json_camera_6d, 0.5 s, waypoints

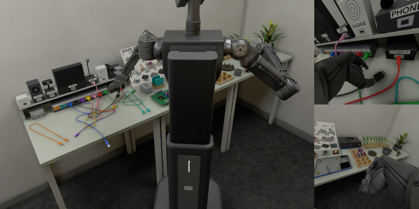R 520 -243 1581, -45 69 57, 21 -53 82, 8, tips 15 25 91, 15 55 92, 5 36 62, -8 34 56, -18 33 50. L -295 -88 1804, 12 63 76, 97 9 -22, 18, tips 13 -18 104, 13 -61 105, 5 -36 62, -9 -34 56, -18 -33 50. Base. Camera 935, -5 -84 -54
{"right": {"position": [0.520, -0.243, 1.581], "rotation": [-0.868, -0.489, -0.093, 0.214, -0.535, 0.818], "gripper": 0.008, "thumb": [0.015, 0.025, 0.091], "index": [0.015, 0.055, 0.092], "middle": [0.005, 0.036, 0.062], "ring": [-0.008, 0.034, 0.056], "little": [-0.018, 0.033, 0.050]}, "left": {"position": [-0.295, -0.088, 1.804], "rotation": [0.207, -0.768, 0.606, 0.971, 0.087, -0.221], "gripper": 0.018, "thumb": [0.013, -0.018, 0.104], "index": [0.013, -0.061, 0.105], "middle": [0.005, -0.036, 0.062], "ring": [-0.009, -0.034, 0.056], "little": [-0.018, -0.033, 0.050]}, "base": [0.000, 0.000, 0.000]}

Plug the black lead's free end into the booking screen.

{"right": {"position": [0.520, -0.243, 1.581], "rotation": [-0.868, -0.488, -0.092, 0.214, -0.535, 0.818], "gripper": 0.008, "thumb": [0.015, 0.025, 0.091], "index": [0.015, 0.055, 0.092], "middle": [0.005, 0.036, 0.062], "ring": [-0.008, 0.034, 0.056], "little": [-0.018, 0.033, 0.050]}, "left": {"position": [-0.295, -0.088, 1.804], "rotation": [0.206, -0.769, 0.605, 0.972, 0.087, -0.220], "gripper": 0.081, "thumb": [0.013, 0.011, 0.104], "index": [0.019, -0.089, 0.105], "middle": [0.005, -0.086, 0.106], "ring": [-0.009, -0.034, 0.056], "little": [-0.018, -0.033, 0.050]}, "base": [0.000, 0.000, 0.000]}
